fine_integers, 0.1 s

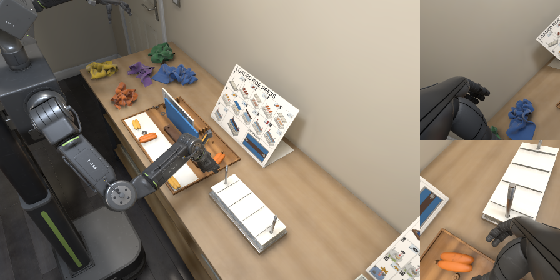R 543 -366 120, 46 57 -68, 15 -80 -58, 55, tips 12 5 105, 20 73 105, 5 73 105, -8 33 56, -18 33 50. L 512 345 452, 20 -2 -98, -98 9 -20, 81, tips 13 10 103, 18 -89 104, 3 -90 105, -11 -90 102, -24 -88 86. Base. Camera 72 -1055 1082, 39 58 -71, 83 -55 0
54285,-36555,11958,-24147,172,-6628,5527,1229,506,10460,1973,7291,10536,529,7295,10542,-845,3347,5561,-1810,3291,5012,51184,34540,45227,-20176,22227,-2229,8060,1264,1035,10330,1774,-8905,10425,333,-8954,10524,-1054,-9010,10210,-2367,-8788,8574,0,0,0

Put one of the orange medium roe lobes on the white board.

58257,-32954,9961,-26836,-2794,-5949,5524,1233,512,10462,1968,7348,10525,525,7282,10533,-848,3353,5504,-1754,3278,4944,51195,34552,45202,-20184,22241,-2250,8060,1263,1034,10330,1773,-8905,10425,333,-8954,10524,-1054,-9010,10210,-2367,-8788,8574,-21,-4,2
